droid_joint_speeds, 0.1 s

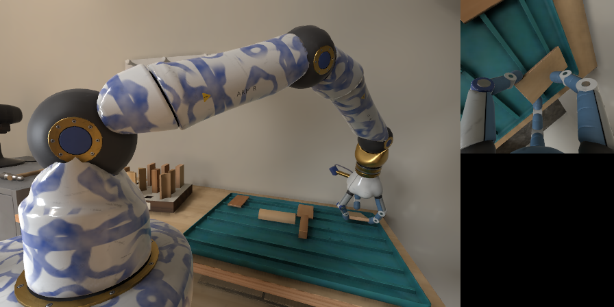R joints 50 62 17 62 0 41 17, 608 -399 44, 38 0 -93, 45 -87 18, 53, tips 0 -36 146, 28 16 146, -30 19 147. Torso joints 588. Base. Camera -142 -261 314, 93 34 -15, 35 -94 3

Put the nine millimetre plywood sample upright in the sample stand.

[-0.11, -0.07, -0.04, -0.27, 0.00, 0.32, 0.11, 0.73, 0.000, 0.000, 0.000, 0.000, 0.000, 0.000, 0.000, 0.000, 0.000, -0.001, 0.000, 0.000, 0.00]
